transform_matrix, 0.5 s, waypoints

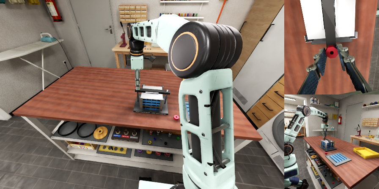R 520 226 158, -1 0 -100, -98 -17 0, 29. Base. Head 6 40. Camera 5 144 520, 76 8 -64, 11 -99 0
matrix: 0.174 -0.985 -0.005 0.520 -0.985 -0.174 0.003 0.226 -0.004 0.005 -1.000 0.158; gripper: 0.029
base: 0.000 0.000 0.000
head: 0.106 0.699

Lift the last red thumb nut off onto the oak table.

matrix: 0.960 -0.279 -0.002 0.521 -0.279 -0.960 0.006 0.228 -0.003 -0.005 -1.000 0.159; gripper: 0.020
head: 0.104 0.698
